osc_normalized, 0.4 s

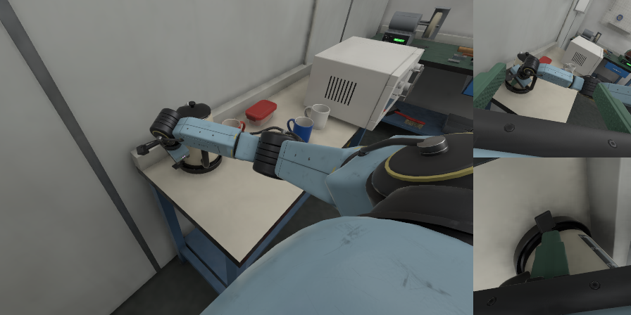R 618 -337 91, 39 -20 -90, 92 -3 40, 0. L 375 49 490, 34 -93 -11, -92 -36 17, 110. Camera 77 -61 606, 50 -55 -67, -74 -68 0

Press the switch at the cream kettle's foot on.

[0.075, -0.028, -0.193, 0.000, 0.000, 0.000, 0.99, 0.000, 0.000, 0.000, 0.000, 0.000, 0.000, -1.00]
